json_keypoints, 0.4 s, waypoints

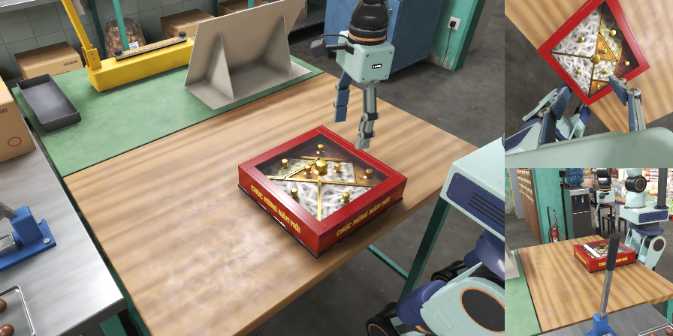R 302 193 206, 0 1 -100, 96 -28 -1, 90. Camera -163 701 656, 66 -39 -64, -52 -85 -2
{"arm": {"points": [302.8, 192.3, 325.6, 249.4, 209.1, 206.0, 355.1, 177.8, 205.2]}}

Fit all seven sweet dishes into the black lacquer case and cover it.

{"done": true}
